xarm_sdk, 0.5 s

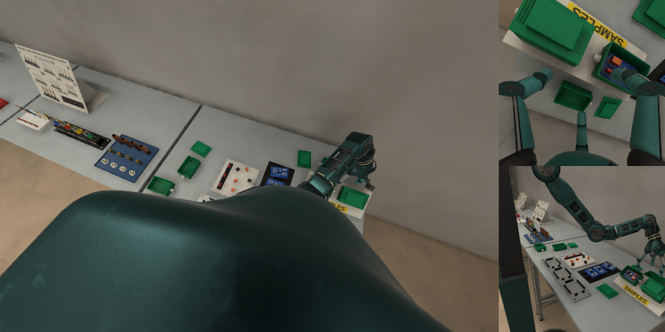R 525 -240 135, 0 0 -100, -3 100 0, 101, tips 0 -59 153, 51 29 153, -51 29 153. Base. Camera 89 26 834, 39 19 -90, 43 -90 0
arm.set_servo_cartesian([525.3, -240.4, 134.6, 179.9, -0.1, -178.4])
arm.set_gripper_position(582)
arm.move_thumb(0.0, -58.9, 152.9)
arm.move_index(51.0, 29.4, 152.6)
arm.move_middle(-51.0, 29.4, 152.6)
base.move(0.0, 0.0, 0.0)

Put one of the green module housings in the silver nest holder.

arm.set_servo_cartesian([523.5, -240.1, 135.7, 180.0, -0.1, -178.4])
arm.set_gripper_position(584)
arm.move_thumb(0.0, -58.8, 152.9)
arm.move_index(50.3, 29.6, 152.9)
arm.move_middle(-50.3, 29.6, 152.9)
base.move(91.8, 1.0, 1.3)
